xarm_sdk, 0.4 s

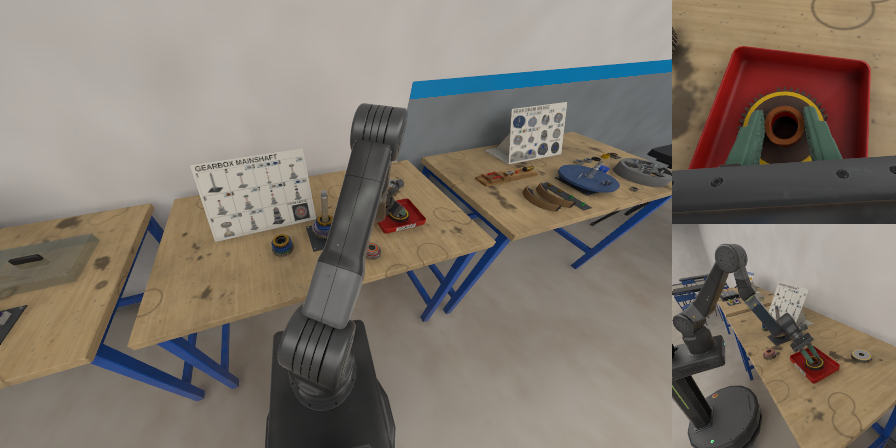R 603 -392 46, 30 -67 -67, -91 -41 0, 36. Camera -87 -13 688, 70 -10 -70, -14 -99 0
arm.set_servo_cartesian([603.1, -391.9, 46.2, 180.0, -47.8, -65.6])
arm.set_gripper_position(282)

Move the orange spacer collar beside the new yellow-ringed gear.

arm.set_servo_cartesian([602.3, -391.7, 70.5, 179.9, -47.8, -65.6])
arm.set_gripper_position(205)
